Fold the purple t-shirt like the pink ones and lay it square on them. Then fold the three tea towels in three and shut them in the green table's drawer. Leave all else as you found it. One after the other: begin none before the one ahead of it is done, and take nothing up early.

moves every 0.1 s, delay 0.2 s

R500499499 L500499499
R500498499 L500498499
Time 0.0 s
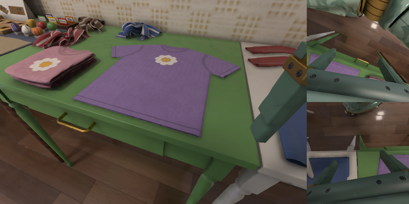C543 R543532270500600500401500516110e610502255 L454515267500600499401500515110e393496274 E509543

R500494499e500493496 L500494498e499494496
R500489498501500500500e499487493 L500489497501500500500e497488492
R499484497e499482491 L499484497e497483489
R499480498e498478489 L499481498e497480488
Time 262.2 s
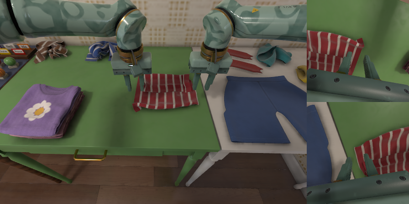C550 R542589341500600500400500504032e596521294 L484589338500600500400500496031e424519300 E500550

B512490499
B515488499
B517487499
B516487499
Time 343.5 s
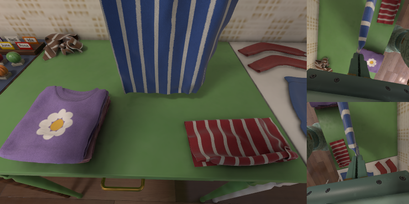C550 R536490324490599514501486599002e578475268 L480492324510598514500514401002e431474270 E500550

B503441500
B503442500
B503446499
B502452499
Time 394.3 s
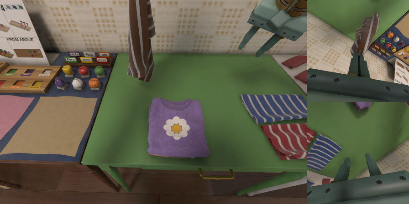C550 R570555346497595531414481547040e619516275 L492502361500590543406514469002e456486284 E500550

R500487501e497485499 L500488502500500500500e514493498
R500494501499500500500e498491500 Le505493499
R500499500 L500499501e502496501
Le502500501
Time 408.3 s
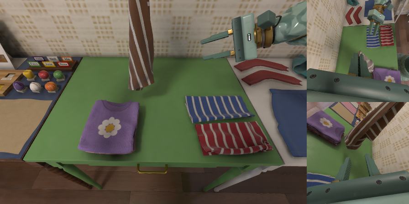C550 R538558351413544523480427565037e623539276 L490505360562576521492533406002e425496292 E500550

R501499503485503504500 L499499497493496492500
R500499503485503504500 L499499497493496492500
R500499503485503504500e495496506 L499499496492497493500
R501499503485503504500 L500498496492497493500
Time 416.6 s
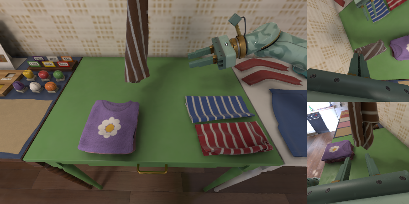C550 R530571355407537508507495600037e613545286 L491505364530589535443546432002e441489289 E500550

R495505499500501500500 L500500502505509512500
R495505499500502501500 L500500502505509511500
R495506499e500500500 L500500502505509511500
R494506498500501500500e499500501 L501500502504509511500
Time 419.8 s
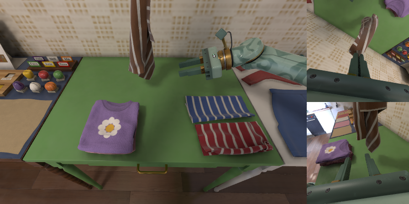C550 R523579355408536513512496599037e612549286 L492505367499590544405513471002e465492287 E500550

hold
hold
hold
hold
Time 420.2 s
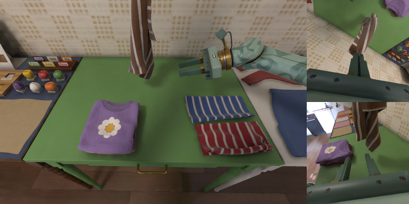C550 R523579355408536513512496599037e612549286 L492505367499590544405513471002e465492287 E500550

hold
R505485503501499501500
R510470506 Le493497500
R512463508500499501500 Le493497500
R511463507500498501503
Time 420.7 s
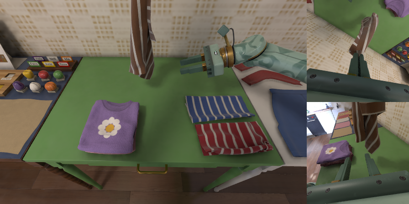C550 R525575356407535512512496599037e612548286 L492505367499590543405513471002e465492287 E500550

R510465507500498501500
R510467508500499501500 L500500500
R506479504500499501500
hold
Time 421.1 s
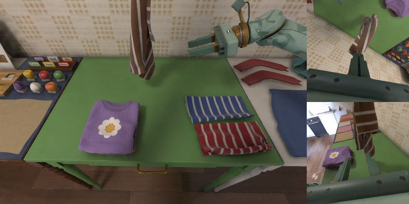C550 R530560360407534510510496599040e612541287 L492506367499590543405513471002e464492287 E500550

hold
R500500500
hold
L500499499
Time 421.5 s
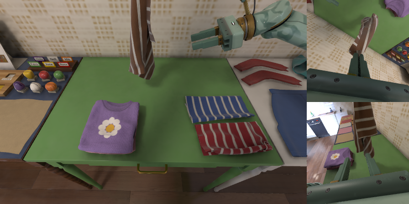C550 R531556360406534510509496600040e611539288 L492506367499590543405513471002e464492287 E500550

Le498499499
Le497499499
Le499500499
Le500501499
Le499500499
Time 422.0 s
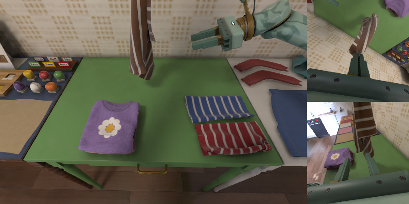C550 R531556361406533510509496600040e611539288 L492506368499590544405513471002e463492287 E500550

Le499500499
Le500501499
Le500501499
Le500501499
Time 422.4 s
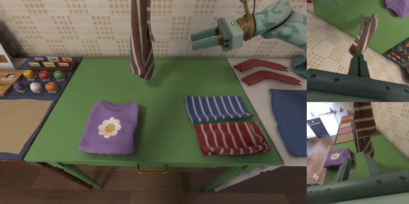C550 R531556361406533510509496600040e611539288 L492506368499590544405513471002e463492287 E500550

R499499499501501500497
R495499495501506500497
R491500491500512501500
R489499489500515501500
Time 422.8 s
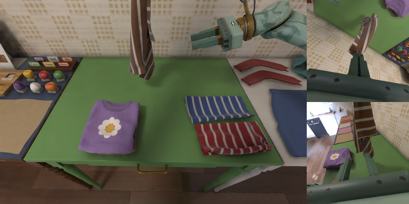C550 R530556360406533512511495599037e611539288 L492506367499590543405513471002e464492287 E500550

R488499489501516501497
R487499490501516501500
R487499491500515502500e508480492
R487498493500515502500e502470497
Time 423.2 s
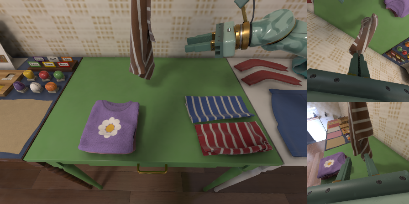C550 R526557356411532533533495594034e618539281 L492506367499590543405513471002e464492287 E500550

R487499494500515502497
R485498493500514503500
R487498494499513503500
R491499498499514503500
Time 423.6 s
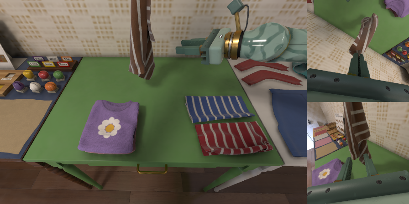C550 R519556352419529551553496585031e619525279 L492505367499590543405513471002e465493287 E500550

R492500500500515503500e471467507
R491500500500514503500e475481509
R489500500499514503497e477489510
R488499501500514502500e478495512
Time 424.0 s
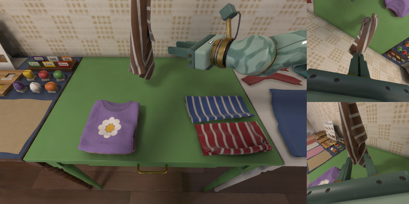C550 R515555351430525567569500572031e607503282 L492505367499590543405513471002e465493287 E500550

R488500501500514502500e479499513
R488500501500514502500e479503514
R488500501500515501500e478507516
R489499502501516500500e477510517
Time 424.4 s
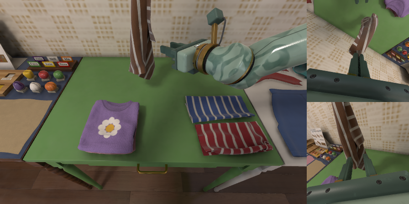C550 R510555352445523580583503556028e597500287 L492505367499590543405513471002e465493287 E500550

R489499503502516500497e475513517
R489500504502515500500e471512516
R489500505503516499500
R489499506504516499500
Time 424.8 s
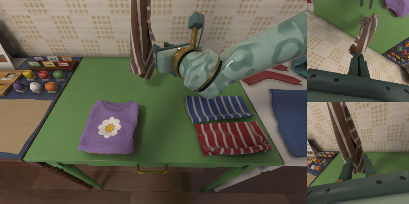C550 R505555353462522590592503538027e587504294 L492505367499590544405513471002e465493287 E500550

R489499506504516499500
R493499504503512500500
R497499501
hold
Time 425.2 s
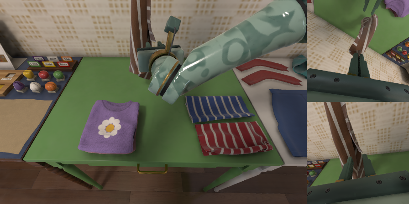C550 R500555355487518598599500513025e571508300 L492505367499590543405513471002e466493287 E500550

hold
hold
hold
hold
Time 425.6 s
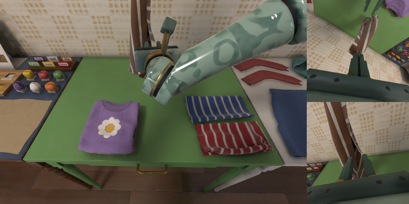C550 R499555356489517598599500511025e568509301 L492505367499590544405513471002e465493287 E500550

hold
hold
hold
hold
R504499500500494500497
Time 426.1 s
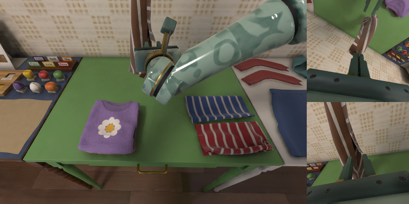C550 R499555356489517598599500511025e568509301 L492505367499590543405513471002e465493287 E500550

R507498501499487500495
R508498502500485500500
R507498502502486500500
R505499503502488500500
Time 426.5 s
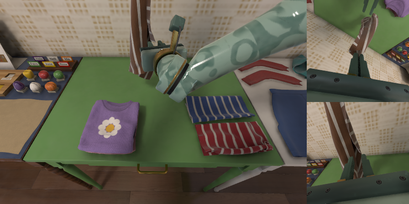C550 R501555356477518596597501523020e574507299 L492505367499590544405513471002e465493287 E500550

R503500505502490500500
R502499505502493501500
R502500506501496501500e509506499
R500499507e506508501
